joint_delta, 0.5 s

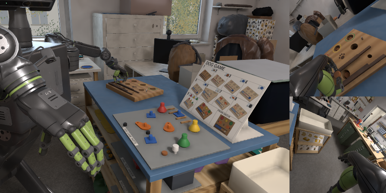R joints 56 73 -17 131 -101 103 -135, 374 -316 259, 0 0 -100, 100 0 0, 96, tips 15 -12 123, 21 106 124, 4 106 125, -13 107 122, -28 104 102. L joints 84 138 -101 99 81 -39 18, 100 714 62, 0 -1 -100, -62 -78 0, 8, tips 18 -30 107, 18 -62 107, 7 -43 68, -10 -41 61, -21 -40 55. Torso joints 416. Base. Camera 594 -638 526, -22 91 -36, 97 25 4

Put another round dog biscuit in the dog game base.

R500500500500500501500500 L517505481441544511434498t500499499i500502499m500500500r500500500l500500500 B500500500
